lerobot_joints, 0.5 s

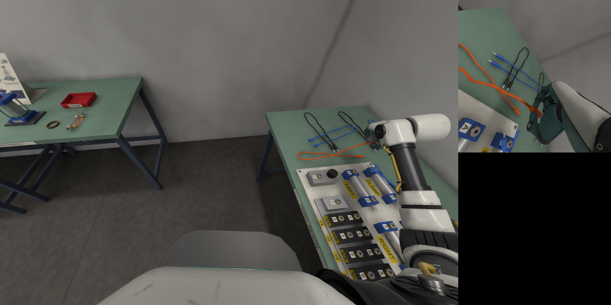R joints 20 50 90 34 -70 -11, 506 -574 159, 2 -37 -93, 100 6 0, 3, tips 18 34 106, 19 57 108, 6 45 62, -10 43 56, -22 42 51. Torso joints 409. Base. Head 2 52. Camera 71 -4 644, 61 2 -79, 3 -100 0
{"j1.pos": 19.9, "j2.pos": 49.9, "j3.pos": 89.9, "j4.pos": 33.7, "j5.pos": -70.3, "j6.pos": -10.6, "grip.pos": 3, "thumb_x.pos": 18.1, "thumb_y.pos": 33.7, "thumb_z.pos": 106.4, "index_x.pos": 19.4, "index_y.pos": 57.3, "index_z.pos": 108.5, "middle_x.pos": 6.3, "middle_y.pos": 45.3, "middle_z.pos": 62.3, "ring_x.pos": -10.0, "ring_y.pos": 43.1, "ring_z.pos": 55.9, "little_x.pos": -21.9, "little_y.pos": 42.0, "little_z.pos": 51.1, "t1.pos": 409.0, "forward.pos": 0.0, "left.pos": 0.0, "turn_left.pos": 0.0, "pan.pos": 1.7, "tilt.pos": 51.8}

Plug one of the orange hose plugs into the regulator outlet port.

{"j1.pos": 17.7, "j2.pos": 48.5, "j3.pos": 93.9, "j4.pos": 27.5, "j5.pos": -71.9, "j6.pos": -1.4, "grip.pos": 0, "thumb_x.pos": 18.6, "thumb_y.pos": 44.2, "thumb_z.pos": 100.6, "index_x.pos": 20.8, "index_y.pos": 46.2, "index_z.pos": 102.0, "middle_x.pos": 6.3, "middle_y.pos": 45.3, "middle_z.pos": 62.2, "ring_x.pos": -10.3, "ring_y.pos": 42.5, "ring_z.pos": 56.1, "little_x.pos": -21.4, "little_y.pos": 41.6, "little_z.pos": 51.1, "t1.pos": 409.0, "forward.pos": 0.0, "left.pos": 0.0, "turn_left.pos": 0.0, "pan.pos": 1.7, "tilt.pos": 51.8}
